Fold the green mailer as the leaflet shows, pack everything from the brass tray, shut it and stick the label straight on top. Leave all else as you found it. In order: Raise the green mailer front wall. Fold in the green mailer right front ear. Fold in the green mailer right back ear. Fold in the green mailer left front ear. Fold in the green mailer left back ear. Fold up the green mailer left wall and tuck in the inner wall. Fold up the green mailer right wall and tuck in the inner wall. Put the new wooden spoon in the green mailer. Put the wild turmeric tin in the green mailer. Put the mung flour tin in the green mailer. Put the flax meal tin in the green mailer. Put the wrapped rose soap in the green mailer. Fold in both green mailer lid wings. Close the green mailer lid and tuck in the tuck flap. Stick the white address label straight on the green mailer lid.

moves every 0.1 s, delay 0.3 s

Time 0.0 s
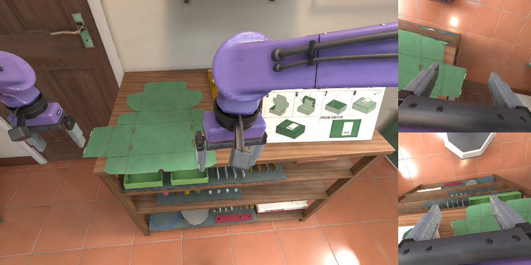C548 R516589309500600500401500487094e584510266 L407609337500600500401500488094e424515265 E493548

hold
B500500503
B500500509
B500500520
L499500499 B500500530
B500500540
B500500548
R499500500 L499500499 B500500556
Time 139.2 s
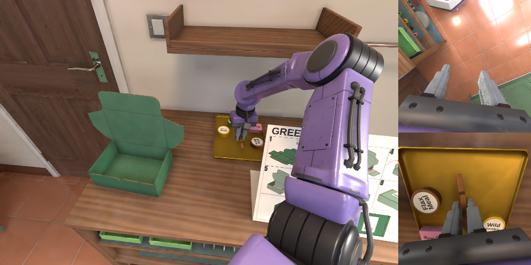C543 R544645399500600500400500491015e564537334 L381606257500600500427500431055e392544174 E456543

R458489451499515500500
R458488451499511501500
R458487451499507501500 L500500500
R456487452
R454487454 L500500500
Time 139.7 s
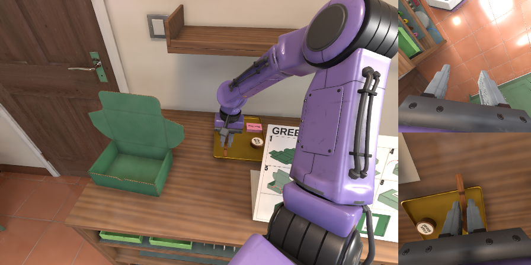C543 R525634378500600501401500516015e552521323 L381606257500600500427500431055e392544174 E456543

R448489463e476490482
R442491474e472496491
R438495488e467504502
R436498500e462510508
R434500508e460515512
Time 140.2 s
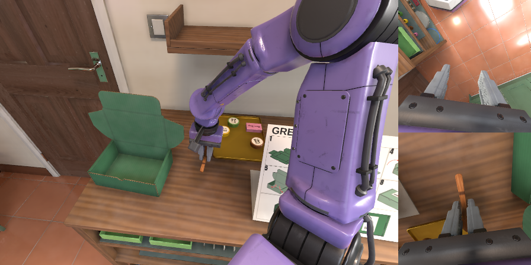C543 R505628358500600501402500522015e540513311 L381606257500600500428500431055e392544174 E456543

R434501510e459519513
R434501511e460522513
R434501511
R434501511
R437506511
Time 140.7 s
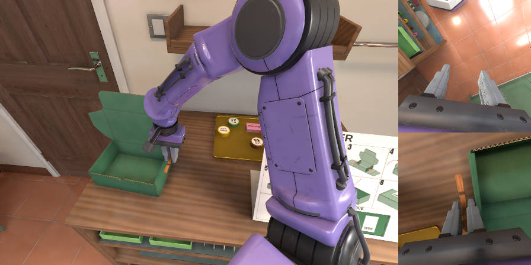C543 R479627357501600500402501522015e523518313 L381606257500600500427500431055e392544174 E456543

R449522509
R463540506
R480551503
R492552501
R498543500
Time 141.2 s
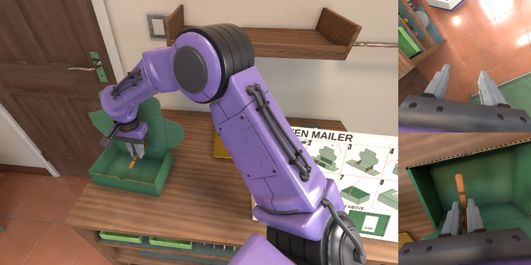C543 R448629362501600500402501522015e505531319 L381606257500600500428500431055e392544174 E456543

R500532499
R500518500
hold
hold
hold
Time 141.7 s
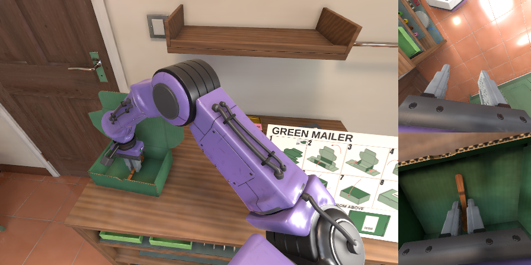C543 R443650363500600500402500522015e496544323 L381606257500600500428500431055e392544174 E456543

R500500500500500500515
R500496500500500500512
R500482500
R500465500
R500449500
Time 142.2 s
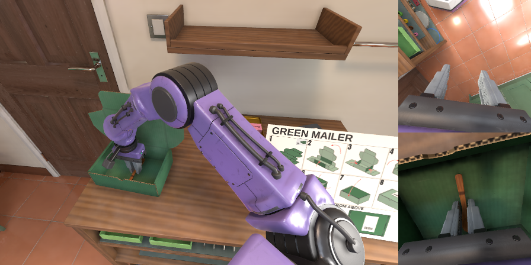C543 R443652363500600500402500522028e496545323 L381606257500600500428500431055e392544174 E456543

R503442499e518471491
R514445497500500499500e524467489
R529455494501500499500
R546474491502500499500
R557490489503500499500
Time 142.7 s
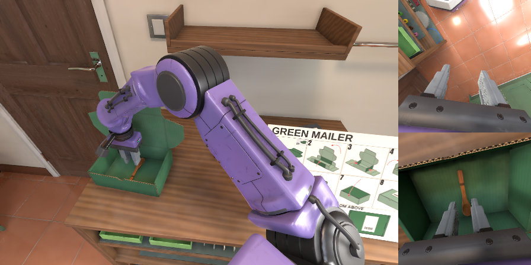C543 R443636363499600501402499522027e500536320 L381606257500600500428500431055e392544174 E456543

R563501488503500498500
R565504488503500498500
R565505488503500499500
R565505489503500499500
R565506490503500499500e534484486
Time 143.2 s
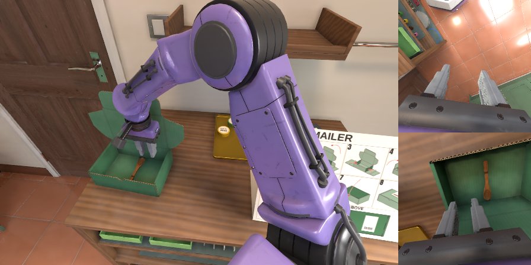C543 R463624359500600505402499522027e514520312 L381606257500600500427500431055e392544174 E456543

R565506494503500498500e532488488
R563509504503500498500e529493494
R560511517504500498500e523498502
R553513531504500498500
R547514542504500498500
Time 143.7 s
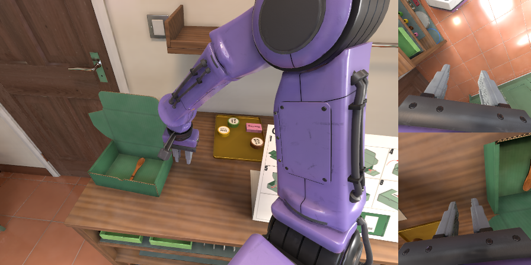C543 R492626355501599510402499522027e530512305 L381607257500600500428500431055e392544174 E456543

R540515550503500498500
R534514555503500499500
R527513558
R522513560e513527538
R519512562e512531539
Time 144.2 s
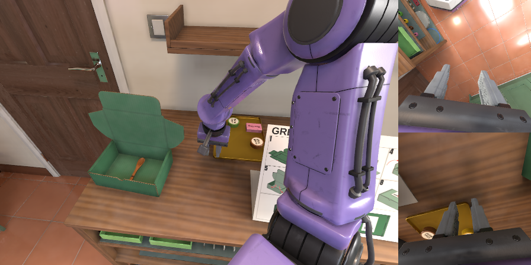C543 R516632369503599515402500521027e539514312 L381606257500600500428500431055e392544174 E456543

R517512563e511534537
R515511562e508535535
R514511558e506537532
R511509549e504533526
R509507538e502527519
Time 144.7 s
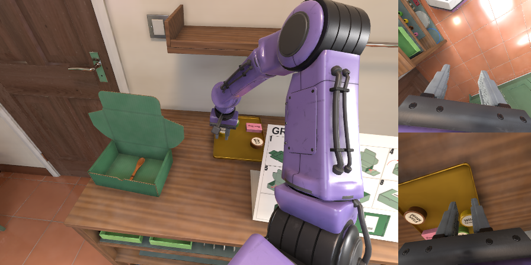C543 R526637396503599516402500521027e545526329 L381606257500600500427500431055e392544174 E456543

R505504522e501516511
R503502510e500507504
Re500502501
hold
hold
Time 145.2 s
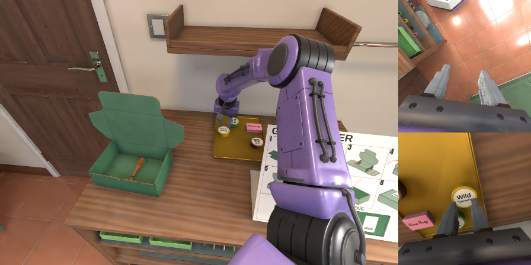C543 R530641416503599516402500522027e547540340 L381606257500600500428500431055e392544174 E456543

R499508497500500500540
R498515494500500500540
R498520494500500500538
R499519497
R500513499
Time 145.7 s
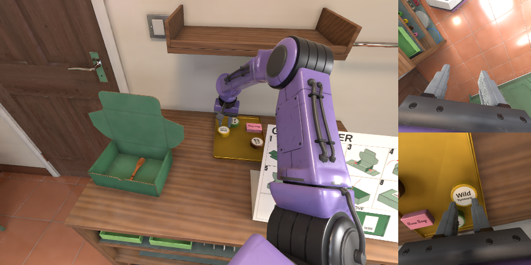C543 R530642417503598517402500521041e547540340 L381606257500600500427500431055e392544174 E456543

hold
hold
hold
hold
hold
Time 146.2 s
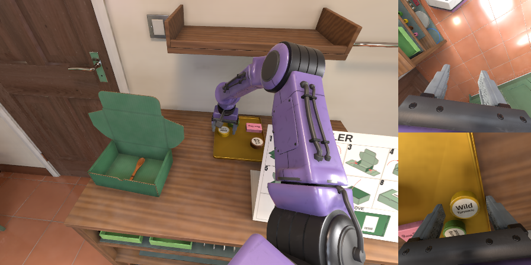C543 R530649415503599517402500521079e546543342 L381606257500600500427500431055e392544174 E456543

R500500500500500500460
R500500500500500500460
R500500500500500500460
R500500500500500500490
R500500500500500500490
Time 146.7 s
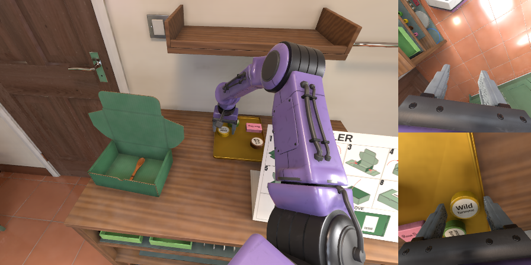C543 R530649415503598517402500521057e546543342 L381606257500600500427500431055e392544174 E456543

R500500500500500500490
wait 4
R499484497
R498471491
R494467474
R491475455
R488484444e496462468
R487488440e494465467
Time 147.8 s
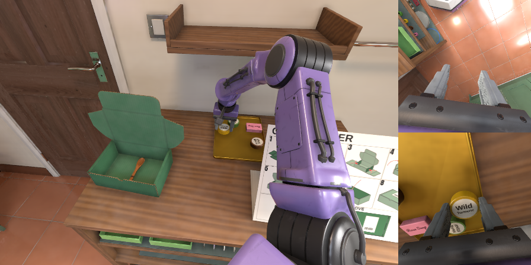C543 R529643413503598517402499521053e546539339 L381606257500600500427500431055e392544174 E456543

R486491439e492468466
R486491439e489471464
R483490440e487474463
R478489442e485477463 L500500500
R471488445e483480464
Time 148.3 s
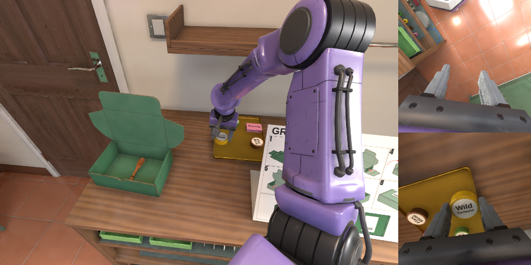C543 R524636388503598518402499521053e544523325 L381606257500600500428500431055e392544174 E456543

R465488449e482484465 L500500500
R458488456e480488468
R453488464e478493474
R446490477e475499486
R441493490e472505497
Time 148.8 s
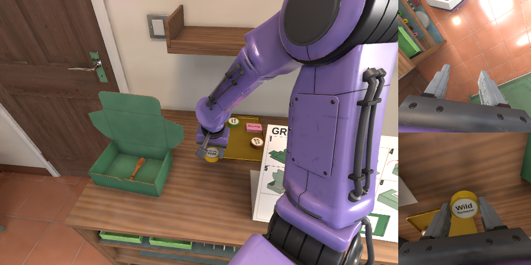C543 R511630363504598518402500522053e537512308 L381607257500600500428500431055e392544174 E456543

R438496503e469511508
R437497512e467515513
R437498515e466518515
R438498516e466520515
R438498516e466522515
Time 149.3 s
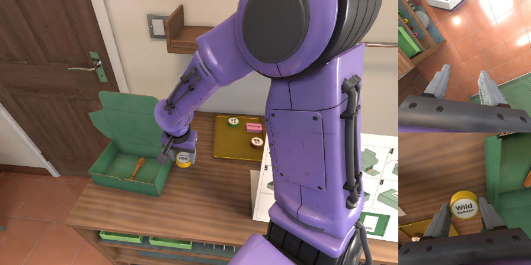C543 R486626357504598517402500522053e524512302 L381606257500600500427500431055e392544174 E456543

R438498516e466525514
R438498516e466529514
R438499516e467533514
R438500516e467538515
R441505516e467543515
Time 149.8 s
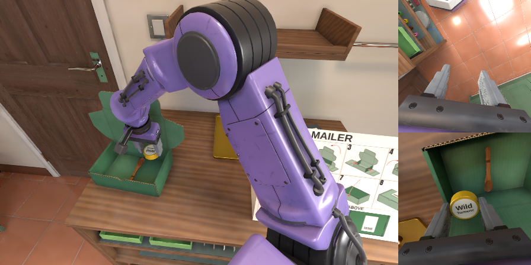C543 R458625364504599517402501522053e509521309 L381607257500600500428500431055e392544174 E456543

R455522514e471544515
R471541512e476544515
R487551510e483538513
R495550507e488532510
R499540505
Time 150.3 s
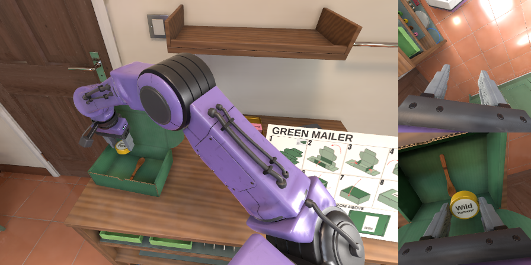C543 R434629372504599516402501522053e494539315 L381606257500600500428500431055e392544174 E456543

R500530502
R500516502
R501507500
hold
hold
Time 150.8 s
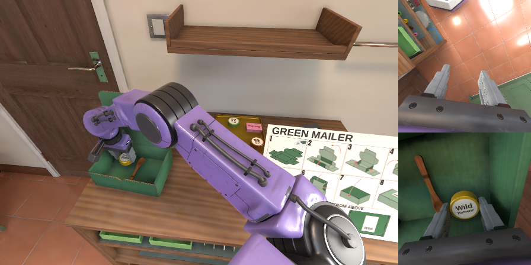C543 R432648374504599517402500521053e488553320 L381606257500600500428500431055e392544174 E456543

hold
R500500500500500500514
R500497500500500500512
R500483500
R500467500
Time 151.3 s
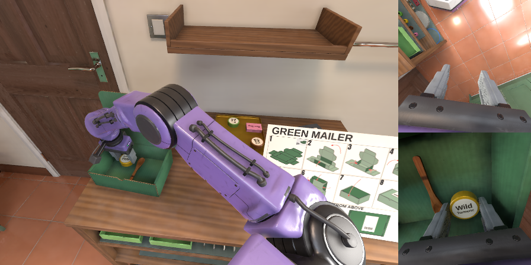C543 R432649374503598517402500521056e488553320 L381606257500600500428500431055e392544174 E456543

R501451500
R504444498
R518450494501500499500
R534463489502500499500
R549481485502500499500
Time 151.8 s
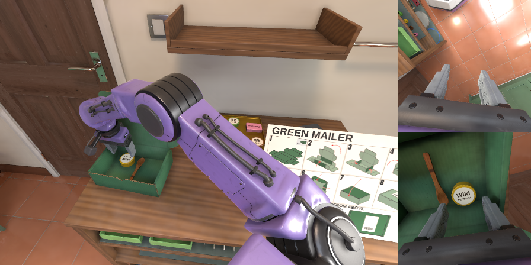C543 R432636374503598517402499521065e490548319 L381606257500600500427500431055e392544174 E456543

R557493482502500499500e530458481
R561502481503500498500e530463481
R561504481503500498500e529468479
R561504481503500498500
R561504481503501499500
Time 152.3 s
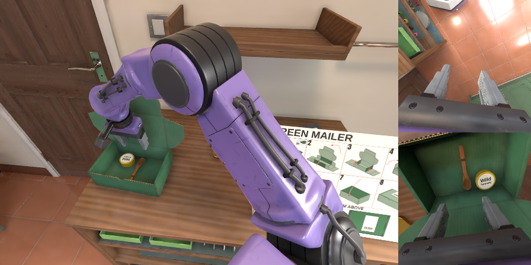C543 R450624369504598521402499521065e501528311 L381606257500600500427500431055e392544174 E456543

R562504480503500499500
R562504481503500499500
R562504483502500498500
R561505486503501498500
R560507497503501498500
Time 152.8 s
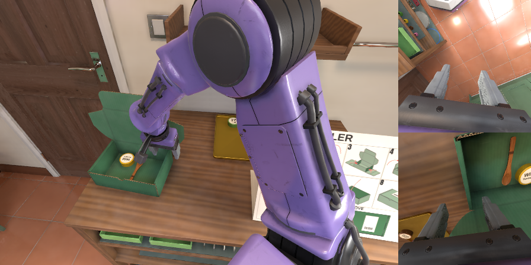C543 R478625360505596526402499521065e513515300 L381606257500600500427500431055e392544174 E456543

R559510509504500499500
R553512525503500499500
R547514537503500499500
R541513547503500498500
R536512551503499498500
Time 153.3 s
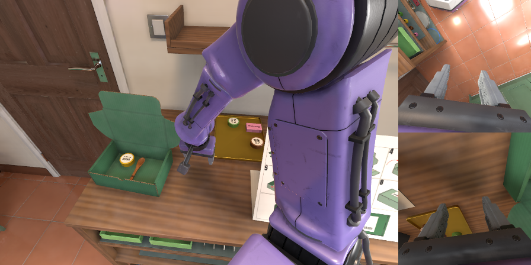C542 R505628358506595531402499521065e523510294 L381606257500600500428500431055e392544175 E456543

R531510554503496499500e521514543
R528509556502494499500
R526509558501493500500
R525508559501493499500
R524508560501493499500
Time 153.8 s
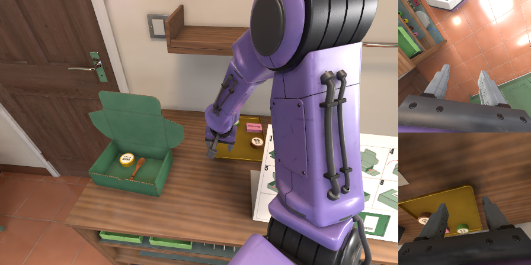C543 R522634379506594535402500518065e529514310 L381606257500600500428500431055e392544174 E456543

R523507560501493499500
R523507560501493500500
R523507559501493500500
R522507557501493500500
R521506554501493500500e527543524
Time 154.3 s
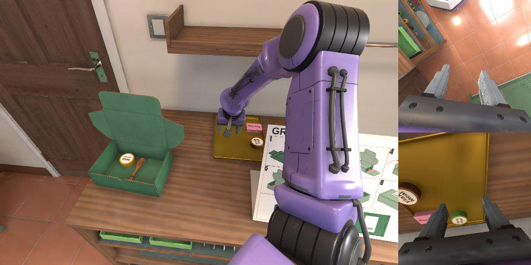C543 R533638406503594535400500507065e546525328 L381607257500600500427500431055e392544174 E456543

R518505546501495500500e521540520
R515504536501496500500
R509502521
hold
hold
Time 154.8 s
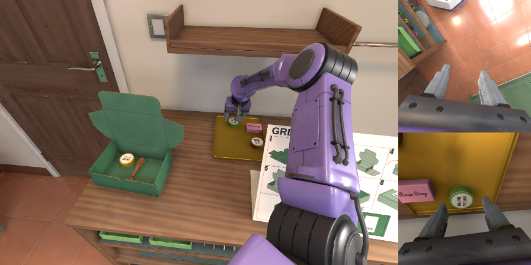C543 R542641429499594535400500497065e559544340 L381606257500600500427500431055e392544174 E456543

R500499501
hold
hold
R500501498500492500513
R499503495500484500500
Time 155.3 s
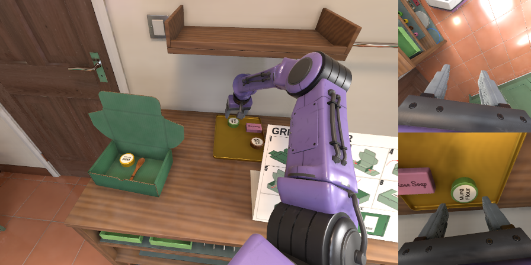C543 R544641433498593536400500495065e561549342 L381607257500600500428500431055e392544174 E456543

R498506493500480500500
R498510493500482500500
R499516496500488500500
R499521498
R500516499
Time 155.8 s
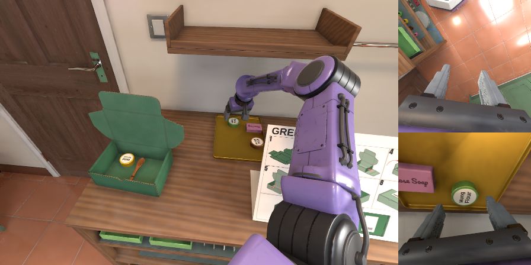C543 R543643432492593535403500477078e566550342 L381607257500600500427500431055e392544174 E456543

R500508499
hold
hold
hold
R500500501500500500460
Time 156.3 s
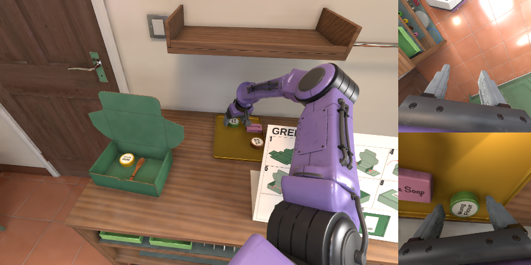C543 R543649431489593534405500470078e568555342 L381607257500600500428500431055e392544174 E456543

R500500501500500500460
R500500500500500500460
R500499500500500500460
R500499500500500500490
R500499500500500500490
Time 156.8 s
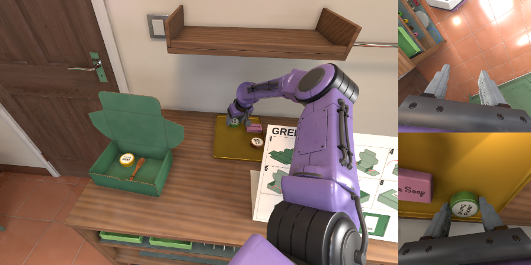C543 R543649431489593534405500470054e568555342 L381607257500600500428500431055e392544174 E456543

R500500500500500500490
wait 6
R499484497
R496469492500501500500
R489465476500505500500
R483473458500511500500e487450477
R480484446500515499500e475446474
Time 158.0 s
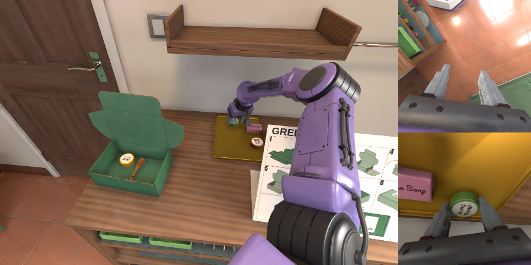C543 R543648431489593534405500470053e568554342 L381607257500600500427500431055e392544174 E456543

R479490441499516500500e465449473
R479494440499516500500e456454472
R479495440499516500500e451459470
R479495439499515500500e448465467
R478495439499515500500 L500500500
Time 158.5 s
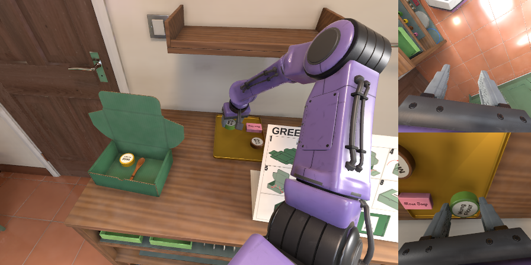C543 R535636411495593537401500488053e561532332 L381606257500600500428500431055e392544174 E456543

R476495440499515500500
R473494441499515500500
R471493443499512500500
R468491444499508500500
R464489448
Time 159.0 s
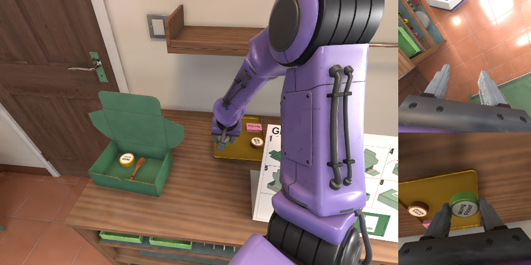C543 R526634386503593537400500510053e536516316 L381606257500600500428500431055e392544175 E456543

R460488452
R453488462e489496466
R446490474
R440492491 L500500500
R438494504
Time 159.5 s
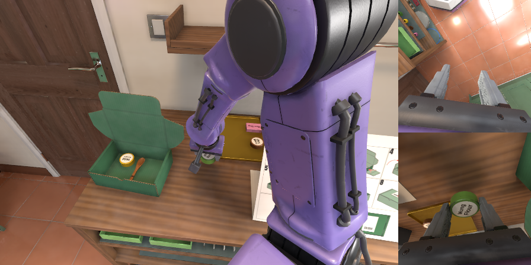C543 R508629360508593536402500522053e520511295 L381606258500600500428500431055e392544175 E456543

R437496513
R438497517
R439498518
R441502518
R454519516e474525525
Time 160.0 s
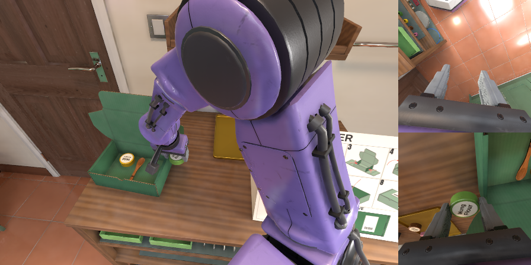C543 R481625359508593535402501522053e511513290 L381606257500600500427500431055e392544174 E456543

R469538514e476529530
R486550511
R495550508
R500541505
R501530503
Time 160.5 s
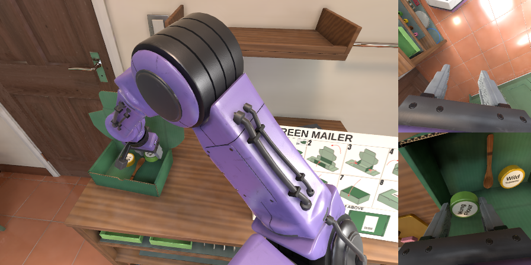C543 R460634367508593535402501522053e499524301 L381607257500600500428500431055e392544174 E456543

R501516502
R501507500
R501501500
hold
hold
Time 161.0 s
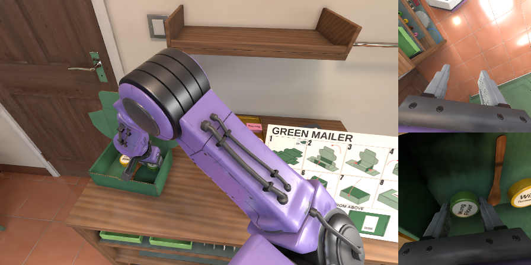C543 R459649369508593535402500522053e491535307 L381606257500600500428500431055e392544174 E456543

R500499500500500500514
R500496500500500500512
R500483500
R501466500
R501450500
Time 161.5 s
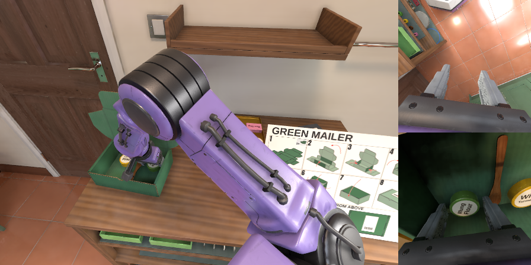C543 R459649369508593535402500522067e491535306 L381606257500600500428500431055e392544174 E456543

R504443498499500500500
R519451493497500500500e536468492
R536465487494500501500e543468495
R550484481492500501500e546472499
R557497479491500501500e546477501
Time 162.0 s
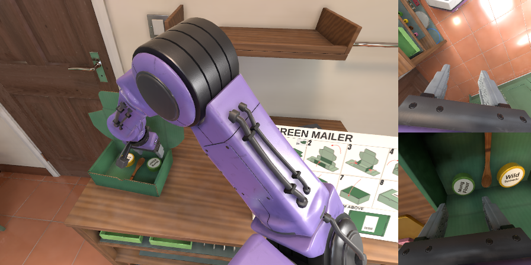C543 R460630368507593535402500521065e498526303 L381606257500600500427500431055e392544174 E456543

R560505477491500501500
R561507478491500501500
R562507484490501502500
R562509493489501502500
R558511508489500502500
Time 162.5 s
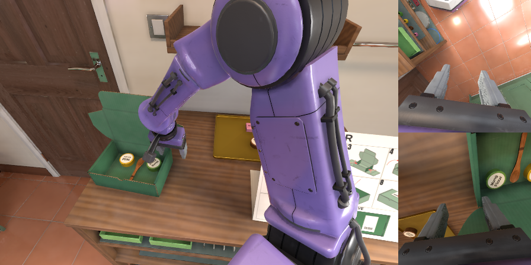C543 R483625360505597524402500521065e518513301 L381606257500600500427500431055e392544174 E456543

R554514522490500501500e545511533
R549514534490500501500
R547514540491501501500
R548513541493502501500
R550511540496503500500
